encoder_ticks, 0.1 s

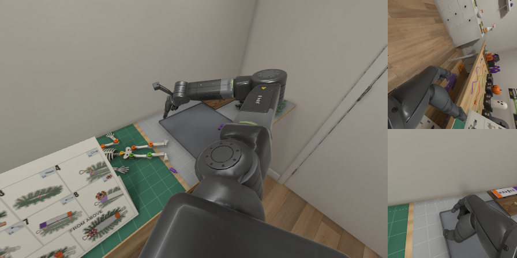R joints 69 104 -82 106 53 -46 98, 384 -613 114, 39 17 -91, 40 -92 0, 32, tips 15 14 125, 15 79 126, 7 44 74, -10 40 66, -21 39 59. L joints -19 33 38 111 21 -44 137, 403 608 103, 100 0 -6, 3 -82 57, 96, tips 15 12 123, 21 -106 124, 4 -106 125, -13 -107 122, -28 -104 102. Torso joints 318. Base. Head -69 41. Camera 30 -80 555, 25 -70 -66, -93 -36 2
2828,3231,1117,3256,2650,1529,3161,32,15,14,125,15,79,126,7,44,74,-10,40,66,-21,39,59,1834,2423,2481,3307,2284,1551,3609,96,15,12,123,21,-106,124,4,-106,125,-13,-107,122,-28,-104,102,318,0,0,2048,1261,2516

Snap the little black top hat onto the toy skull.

2835,3308,1076,3294,2608,1511,3260,32,15,14,125,15,79,126,7,44,74,-10,40,66,-22,39,60,1835,2423,2480,3306,2283,1551,3609,96,15,12,123,21,-106,124,4,-106,125,-13,-107,122,-28,-104,102,318,0,0,2048,1261,2516
